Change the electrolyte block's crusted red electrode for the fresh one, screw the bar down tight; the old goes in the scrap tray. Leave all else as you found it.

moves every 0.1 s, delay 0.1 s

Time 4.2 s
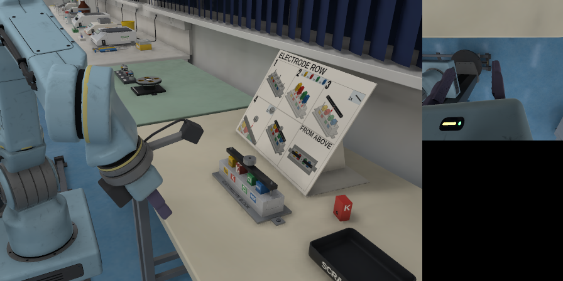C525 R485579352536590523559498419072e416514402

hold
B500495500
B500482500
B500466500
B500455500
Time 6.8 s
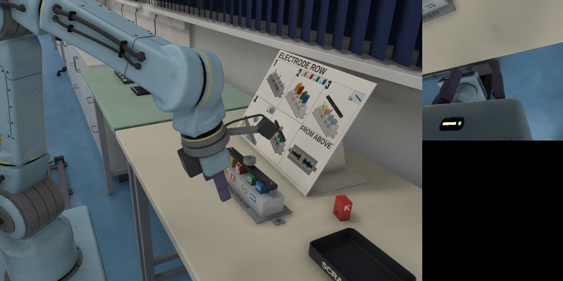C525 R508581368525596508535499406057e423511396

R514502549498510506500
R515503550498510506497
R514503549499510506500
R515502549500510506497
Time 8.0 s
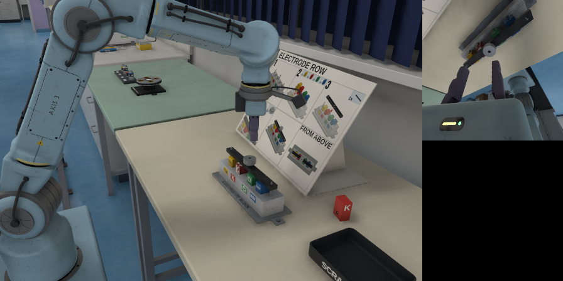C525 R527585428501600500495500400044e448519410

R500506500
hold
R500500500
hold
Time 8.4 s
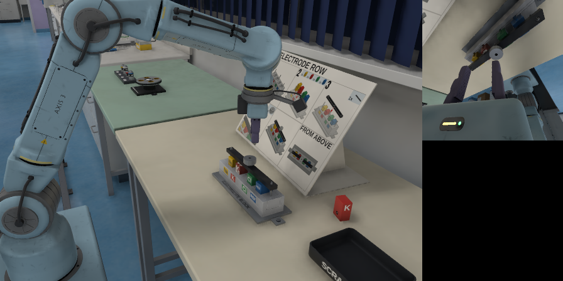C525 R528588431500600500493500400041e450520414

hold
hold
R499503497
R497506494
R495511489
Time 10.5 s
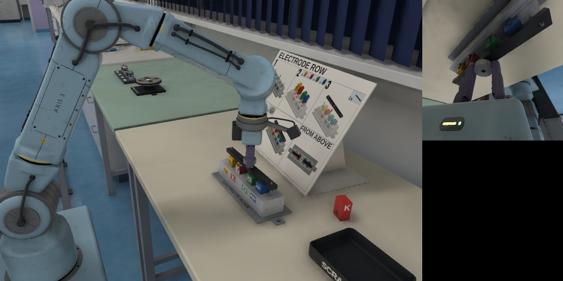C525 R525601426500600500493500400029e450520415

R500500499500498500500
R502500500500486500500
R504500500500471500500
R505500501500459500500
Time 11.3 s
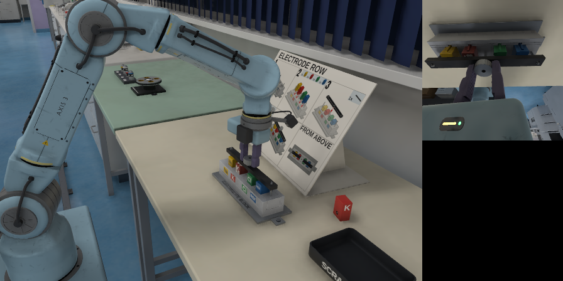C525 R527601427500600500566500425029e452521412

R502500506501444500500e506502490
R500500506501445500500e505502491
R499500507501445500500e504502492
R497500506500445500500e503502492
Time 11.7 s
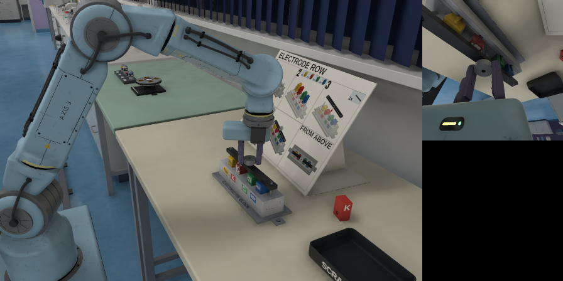C525 R529601430500600500600500498029e455522408

R496500506500445500500
R494500505500445500500
R493500504500445500500
R492500502500444500500
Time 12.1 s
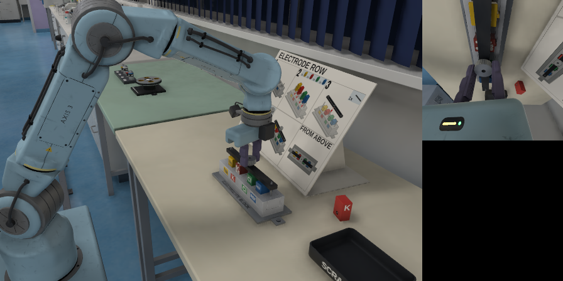C525 R528601432500600500569500572029e456522405

R492500501500445500500e499500487
R492500499500445500500
R492500498500447501500
R492500497500447501500
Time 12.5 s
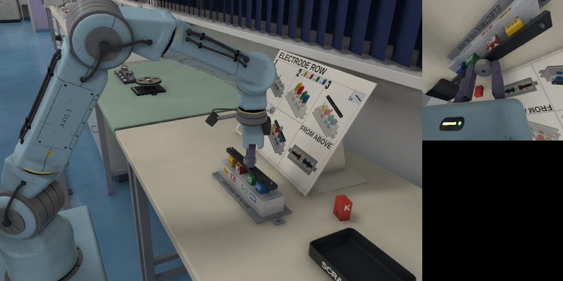C525 R526601434500600500504500600029e456522400

R493500495500448501500
R494500494500446500500
R495500493500447500500e501502483
R496500493500447501500
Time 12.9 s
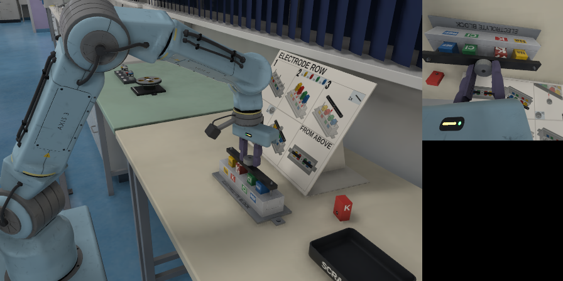C525 R523601433500600500431500573029e455522395

R498500492500447501500
R499500492500447501500
R500500492500447501500
R502500493500447501500e507508482
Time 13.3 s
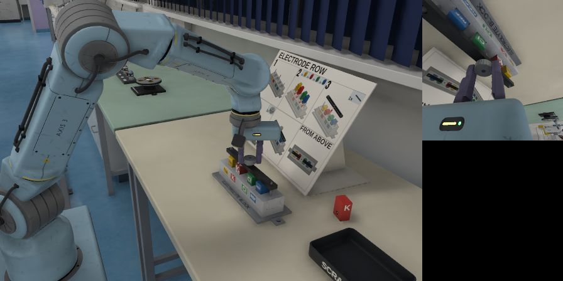C525 R522601430500600500400500492029e456524389

R503500493500448501500
R504500494501449501500
R505500495501450501500
R505500497500448501500e516518477
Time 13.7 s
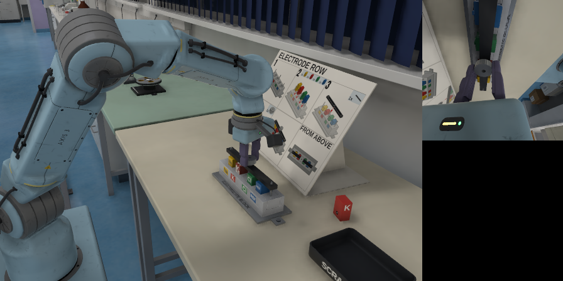C525 R523601427500600500435500424029e459527382

R506500498500448500500e525531466
R505500499500457500500e522529472
R504500500501469500500e513516487
R502500500501481500500e505507495
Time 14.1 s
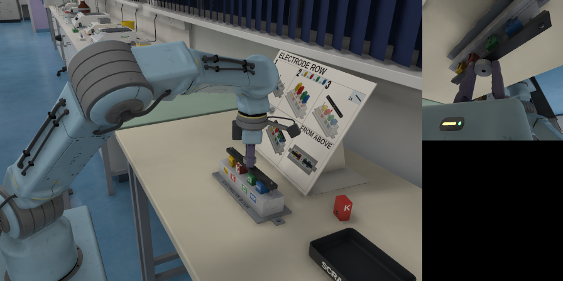C525 R525601426500600499502499400029e467537371

hold
hold
hold
R500500498500500500510
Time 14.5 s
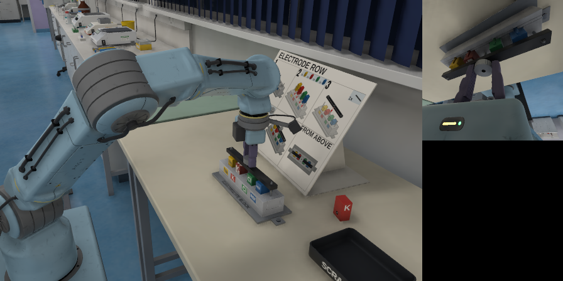C525 R526601426500600500519500402029e468539370

R500500497500502500500
R498500497501514500500
R496500498501529500500
R494500500500540500500e484478518
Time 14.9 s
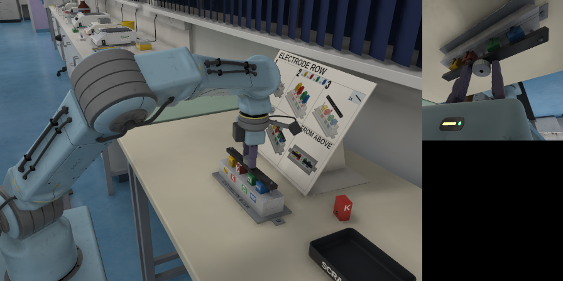C525 R526601425500600500516500401039e467538370

R492500502500548501500e475468533
R492499504500551500500e478474530
R494499504500551500500e486485519
R495500505500552500500e490489516
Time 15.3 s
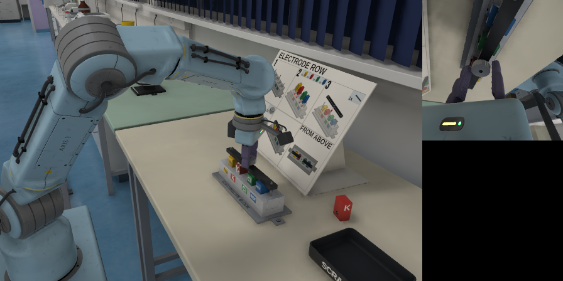C525 R523601426500600500447500416039e459528380

R495500507499552500500e492491516
R496500508499552500500e493492516
R498500508499551500500e495494516
R500500508500552500500e496495516
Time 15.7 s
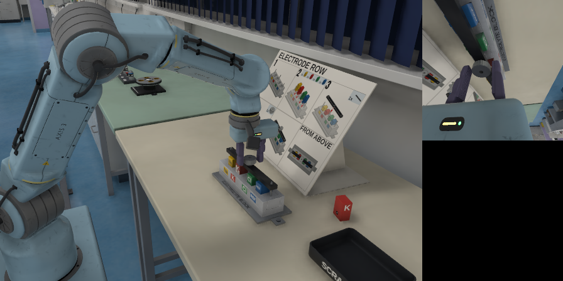C525 R521601429500600500403500477039e456524386

R502500508500552500500e498496516
R503500507499551500500e499497515
R505500507499553500500e500498515
R506500506500553500500e501499514
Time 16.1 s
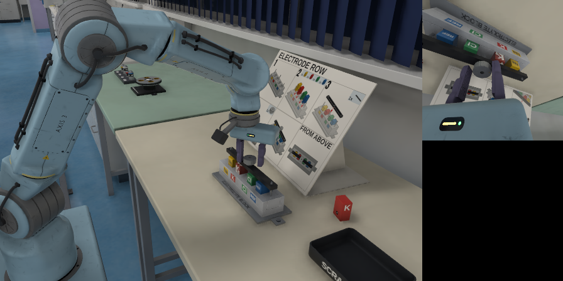C525 R521601432500600500415500553039e455522393

R507500505500554500500e502500513
R507500504499554500500e502501512
R508500502499554500500
R509500500500555500500
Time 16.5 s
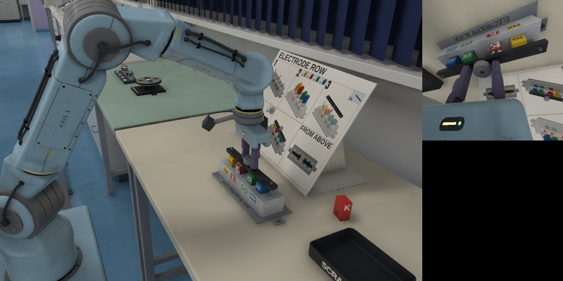C525 R524601434500600500479500598039e456522399

R508500498500554500500
R508500496500555500500
R507500495500557500500
R506500493499556500500e501501506
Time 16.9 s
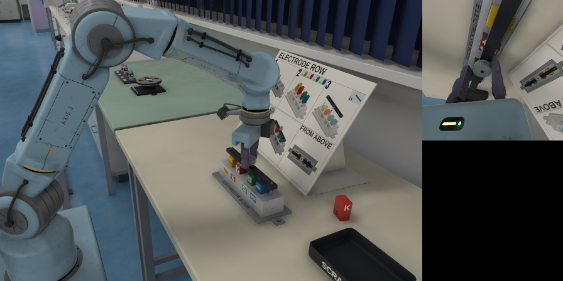C525 R527601434500600500549500587039e456523404

R504499492499557500500
R503500491500556500500
R501500492500557500500
R499500491500557500500
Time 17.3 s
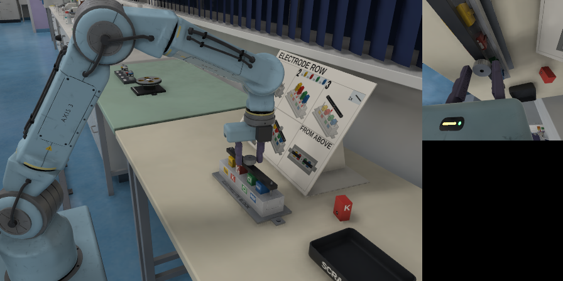C525 R529601431500600500598500521039e456523408

R496500492500556500500
R495500492500555500500
R495500494500554500500e493496504
R493500495500554500500
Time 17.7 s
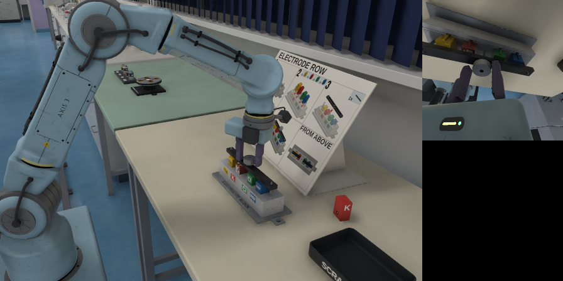C525 R528601427500600500574500432039e453521411

R493500497500547500500
R494500502500534500500
R497500503500520500500
R499500502500509500500
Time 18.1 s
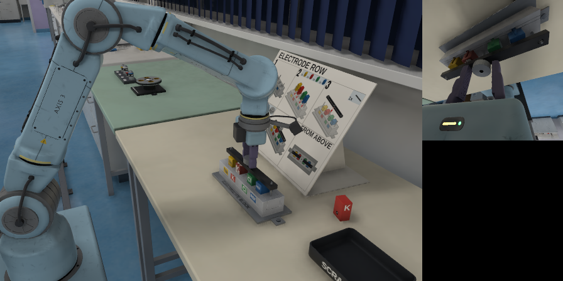C525 R526601426500600500515500401039e450520414

R500500500500502500461
hold
hold
hold
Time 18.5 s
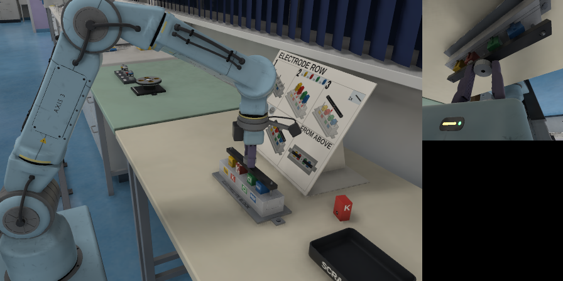C525 R525601426500600500507500400031e450520414

hold
hold
R501500500500492500500
R503500500500478500500
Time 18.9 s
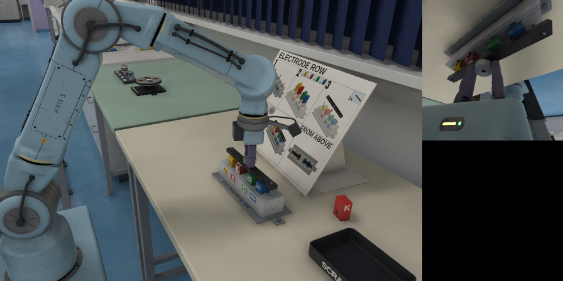C525 R525601426500600500507500400029e450520414

R504500501500464500500
R505500502500454500500
R505500503500448500500
R504500504500446500500e506503489
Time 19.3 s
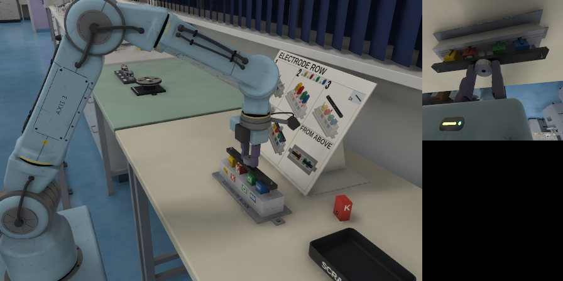C525 R527601427500600500553500415028e452521413

R503500505500445500500
R502500506501446500500
R500500506501445500500
R499500506500445500500
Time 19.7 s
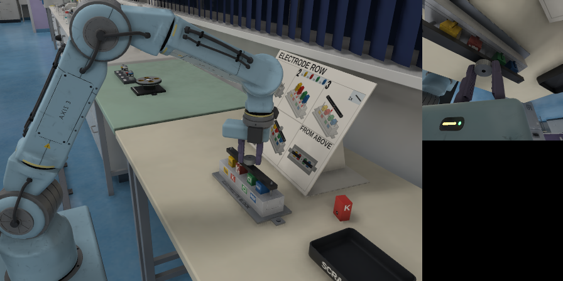C525 R529601429500600500596500471028e455522409

R497500506500446500500
R496500505500445500500e502500489
R495500505501446500500e501500488
R493500503501445500500e500500489
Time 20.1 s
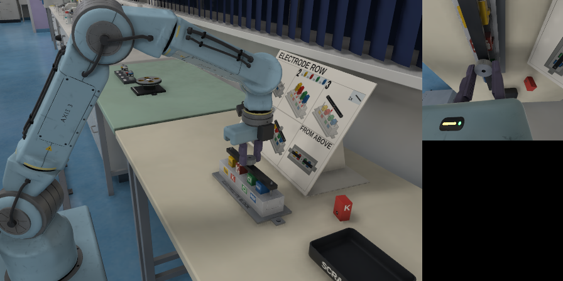C525 R528601432500600500582500558028e456522405

R493500502500446500500e499500490
R492500501500446500500
R492500499500446500500
R492500498500446500500
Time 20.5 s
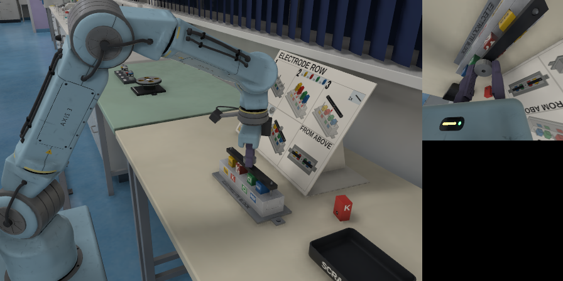C525 R526601434500600500513500599028e456522401

R492500496500445500500
R493500495500445501500e500501484
R494500494500446501500
R495500493500446501500
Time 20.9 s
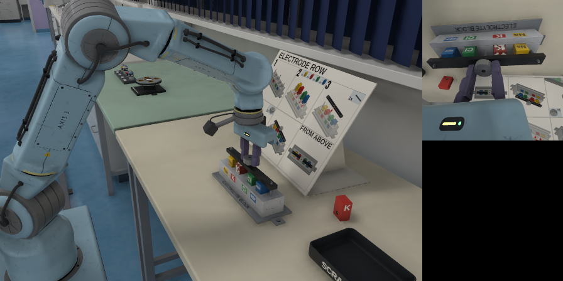C525 R523601433500600500445501583028e455522396

R497500493501448501500
R498500492501448501500
R499500492500448500500e504505483
R501500492500449500500e506507482
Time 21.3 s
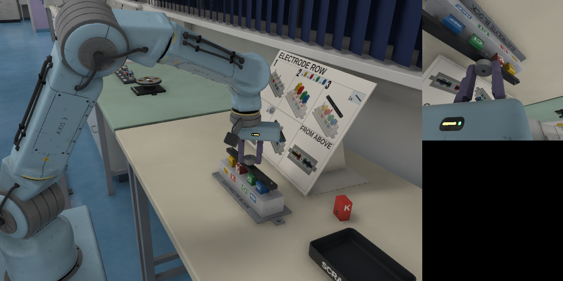C525 R522601430500600500400500508028e456523390

R502500493500449500500e507508484
R503500493500449500500
R504500494500449501500
R505500495500448501500
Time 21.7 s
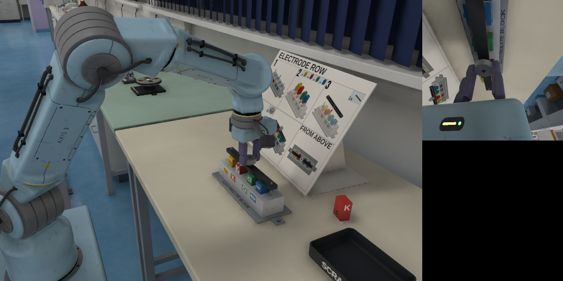C525 R522601428500600500417500444028e458526383

R506500497500448501500e516517479
R506500498500448500500e525530467
R506500499501456500500e523530471
R504500500501467500500e514518485
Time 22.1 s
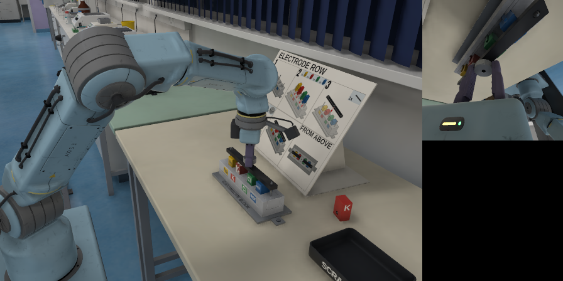C525 R525601426500600499490499400028e465534374

R502500500501481500500e506507495
R501500500
hold
hold
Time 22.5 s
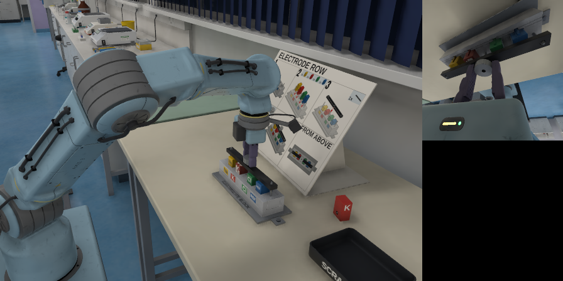C525 R526601426500600500523500403028e468539370

R500500498500500500510
R500500497500502500500
R498500496500514500500
R496500498500529500500
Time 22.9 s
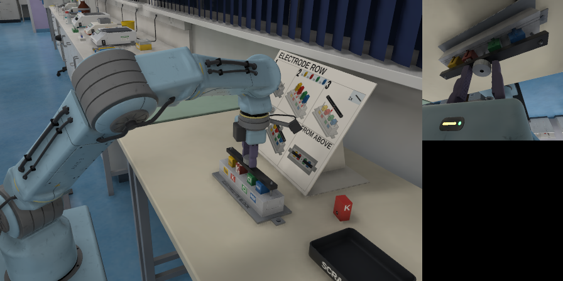C525 R526601425500600500519500402039e468539370

R494500500500541500500e483479517
R492500502500548500500e475469531
R492499504500551500500e478474529
R493499504500552500500e485484520
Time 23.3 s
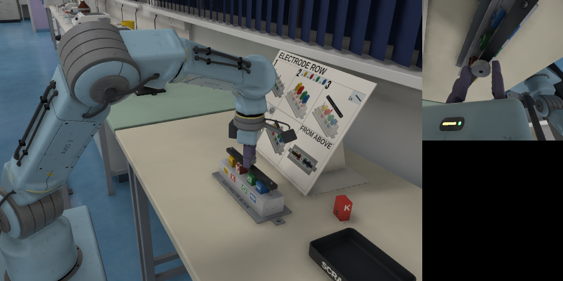C525 R523601426500600499457499410039e462531377

R495500504500551500500e490490515
R495500507500552499500e491491515
R496500508500552500500
R498500508500551500500
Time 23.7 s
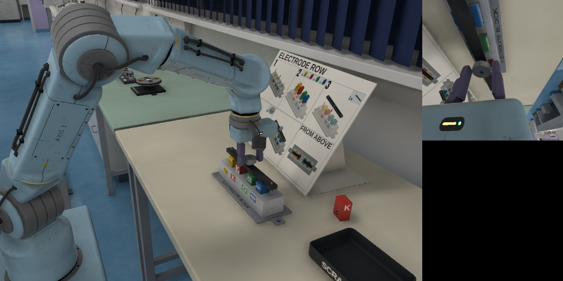C525 R521601428500600500406500466039e456525384

R500500508499552500500
R501500508499552500500
R503500508500553500500e500498514
R505500507500553500500e501499512
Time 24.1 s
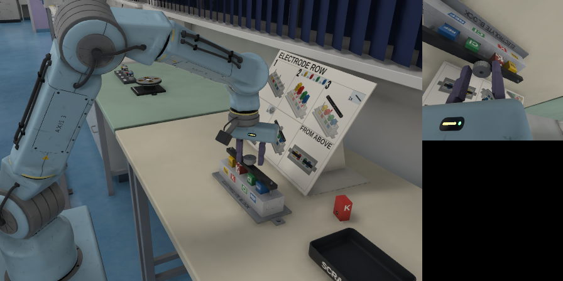C525 R521601432500600500409500542039e455523392

R506500506500554500500e502500513
R507500506499554500500e502500514
R507500504499555500500e502500513
R508500502500555500500
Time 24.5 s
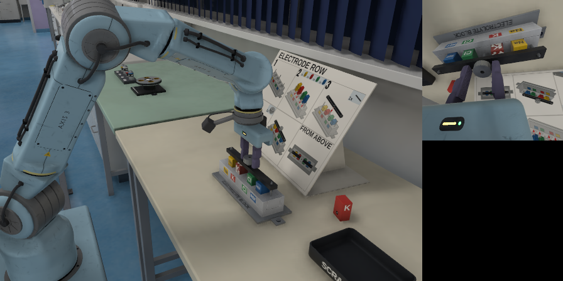C525 R524601434500600500468500595039e455522398

R509500499500554500500
R509500498500555500500
R508500497500555500500
R507500495500555500500
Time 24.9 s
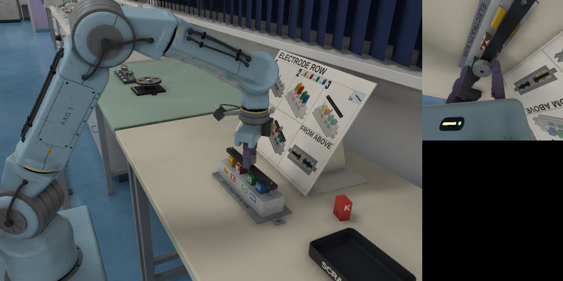C525 R527601434500600500537500593039e456522403

R506500494499556500500e501501506
R504499493500557500500
R503500491500556500500
R501500491500555500500
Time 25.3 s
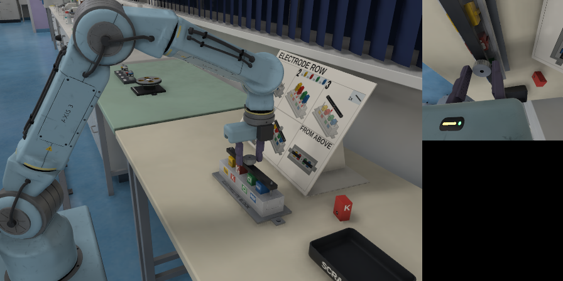C525 R529601431500600500597500523039e456523406

R499500491500556500500
R497500492500555500500
R496500493500554500500
R494500494500555500500
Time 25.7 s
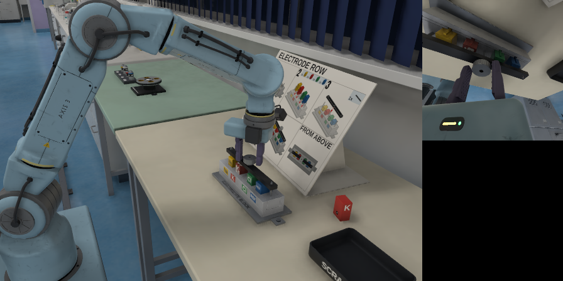C525 R529601427500600500583500445039e454522410

R493500495500555500500e492496505
R493500497500549500500e494497503
R494500500500538500500
R496500503500523500500
